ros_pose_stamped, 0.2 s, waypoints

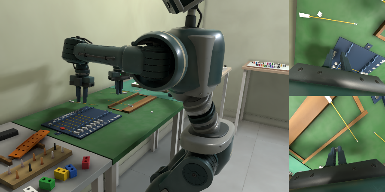R 479 -196 52, 0 1 -100, 44 90 0, 9. L 542 32 53, -2 10 -99, -98 -21 0, 23. Base. Camera -275 868 446, 46 -83 -30, -87 -49 4
right_pose: {position: {x: 0.4786, y: -0.1956, z: 0.0519}, orientation: {x: -0.225, y: -0.974, z: -0.003, w: 0.001}}
right_gripper: {position: 0.0085}
left_pose: {position: {x: 0.5421, y: 0.0321, z: 0.0533}, orientation: {x: -0.776, y: 0.629, z: 0.041, w: 0.034}}
left_gripper: {position: 0.0232}
base: {forward: 0.0000, left: 0.0000, turn_left: 0.000}

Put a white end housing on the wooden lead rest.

right_pose: {position: {x: 0.4405, y: -0.1876, z: 0.0469}, orientation: {x: -0.305, y: -0.952, z: -0.003, w: 0.001}}
right_gripper: {position: 0.0000}
left_pose: {position: {x: 0.5570, y: 0.0108, z: 0.0532}, orientation: {x: -0.634, y: 0.770, z: 0.043, w: 0.054}}
left_gripper: {position: 0.0400}
base: {forward: 0.0001, left: 0.0000, turn_left: 0.000}
